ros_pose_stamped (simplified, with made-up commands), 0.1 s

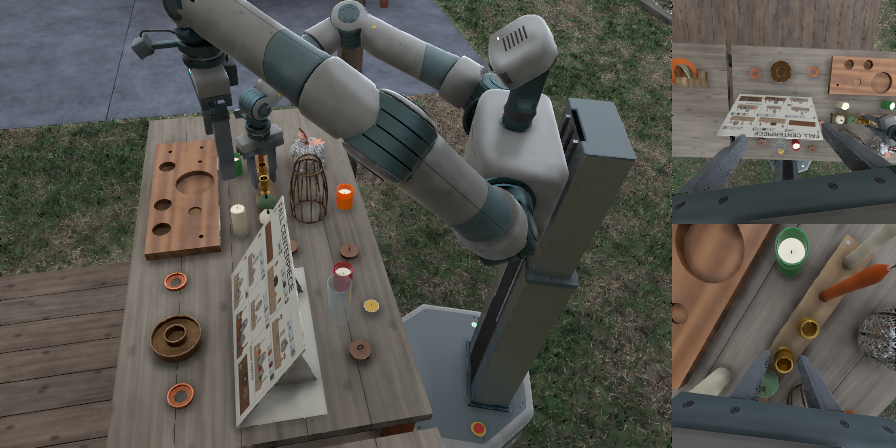R 663 -143 76, 0 0 -100, -71 -70 0, 50. L 587 314 527, 0 0 -100, 49 -87 1, 128. Base. Camera 284 1017 1065, 10 -71 -70, -99 -15 2
right_pose: {position: {x: 0.6628, y: -0.1427, z: 0.0764}, orientation: {x: -0.923, y: 0.384, z: 0.001, w: 0.000}}
right_gripper: {position: 0.0500}
left_pose: {position: {x: 0.5874, y: 0.3139, z: 0.5273}, orientation: {x: 0.967, y: 0.255, z: 0.001, w: 0.003}}
left_gripper: {position: 0.1280}
base: {forward: 0.0000, left: 0.0000, turn_left: 0.000}

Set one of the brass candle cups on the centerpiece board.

right_pose: {position: {x: 0.6628, y: -0.1428, z: 0.0765}, orientation: {x: -0.923, y: 0.385, z: 0.001, w: 0.000}}
right_gripper: {position: 0.0108}
left_pose: {position: {x: 0.5872, y: 0.3134, z: 0.5273}, orientation: {x: 0.967, y: 0.255, z: 0.001, w: 0.003}}
base: {forward: 0.0001, left: 0.0001, turn_left: 0.000}
